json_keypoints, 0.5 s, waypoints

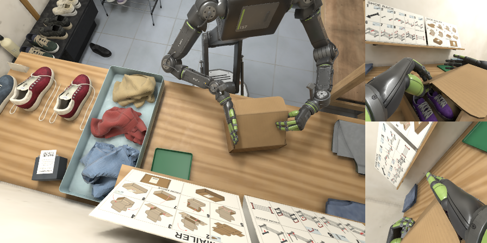R 542 -104 199, 54 84 -1, 81 -52 -27, 29, tips 55 104 74, 26 141 100, 4 154 102, -18 145 97, -43 122 85. L 557 46 169, -3 -83 -56, -83 33 -45, 6, tips 15 -32 124, 24 -50 124, 6 -56 124, -11 -43 56, -22 -42 51. Base. Camera 810 -433 1078, -34 4 -94, 15 99 -1
{"right": {"points": [477.5, -204.8, 200.4, 522.4, -91.0, 205.6, 561.8, -116.4, 192.6], "thumb": [55.5, 103.8, 74.3], "index": [26.5, 141.2, 99.9], "middle": [4.0, 153.6, 101.8], "ring": [-17.8, 144.9, 97.3], "little": [-43.3, 122.2, 84.7]}, "left": {"points": [560.3, 145.0, 235.9, 546.2, 49.9, 162.9, 568.1, 41.3, 174.7], "thumb": [14.8, -31.7, 123.8], "index": [23.7, -50.5, 124.1], "middle": [6.4, -55.5, 124.3], "ring": [-10.6, -43.3, 56.0], "little": [-22.4, -42.1, 51.1]}, "base": [0.0, 0.0, 0.000]}

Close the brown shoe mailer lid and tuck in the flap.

{"right": {"points": [475.1, -235.3, 245.5, 498.4, -118.7, 216.2, 539.5, -140.9, 201.5], "thumb": [55.8, 103.3, 75.0], "index": [26.7, 143.6, 96.4], "middle": [4.1, 153.9, 101.6], "ring": [-17.8, 144.8, 97.4], "little": [-38.8, 118.1, 89.1]}, "left": {"points": [561.3, 140.6, 229.4, 547.3, 45.3, 157.2, 563.9, 38.4, 165.8], "thumb": [13.4, -52.7, 116.8], "index": [21.4, -43.3, 121.1], "middle": [5.7, -48.1, 121.7], "ring": [-10.7, -43.5, 55.7], "little": [-22.0, -42.1, 51.0]}, "base": [0.1, -0.1, 0.000]}
